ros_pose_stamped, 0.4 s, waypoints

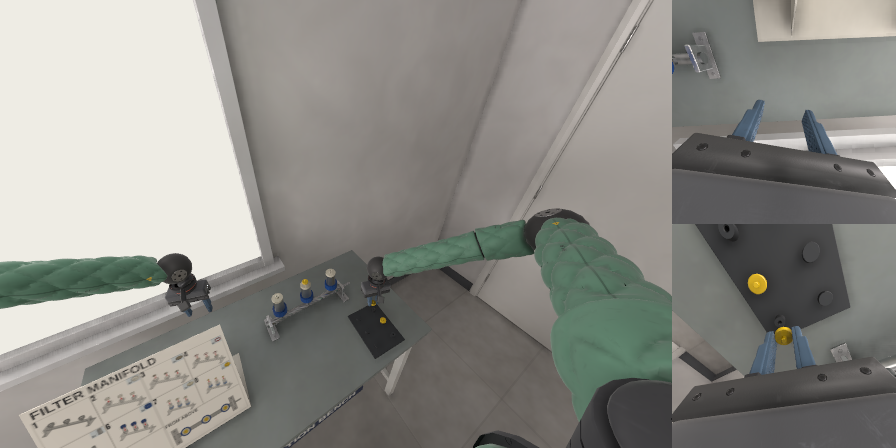R 673 -337 871, 0 0 -100, 1 100 0, 23. L 713 308 1012, 0 0 -100, 0 100 0, 54. Base. Camera 151 -24 1710, 78 -22 -59, -27 -96 0
right_pose: {position: {x: 0.6725, y: -0.3374, z: 0.8709}, orientation: {x: 0.004, y: 1.000, z: -0.002, w: 0.000}}
right_gripper: {position: 0.0233}
left_pose: {position: {x: 0.7127, y: 0.3082, z: 1.0124}, orientation: {x: -0.001, y: 1.000, z: 0.000, w: 0.001}}
left_gripper: {position: 0.0540}
base: {forward: 0.0000, left: 0.0000, turn_left: 0.000}

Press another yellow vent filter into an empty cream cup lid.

right_pose: {position: {x: 0.7311, y: -0.2594, z: 0.9763}, orientation: {x: 0.000, y: 1.000, z: -0.002, w: 0.000}}
right_gripper: {position: 0.0001}
left_pose: {position: {x: 0.7129, y: 0.3088, z: 1.0121}, orientation: {x: 0.000, y: 1.000, z: 0.000, w: 0.001}}
